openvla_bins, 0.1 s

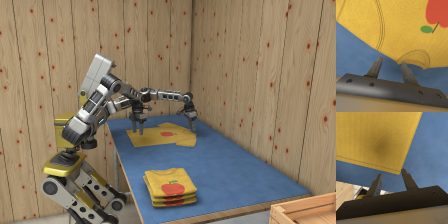R -181 119 1650, -1 97 25, 72 18 -67, 51. L 161 103 1800, 18 93 31, -31 -24 92, 51. Base. Camera 611, 1 -97 -25

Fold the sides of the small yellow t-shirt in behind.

126 133 132 128 143 132 118 129 132 129 128 128 128 118 128 128 128
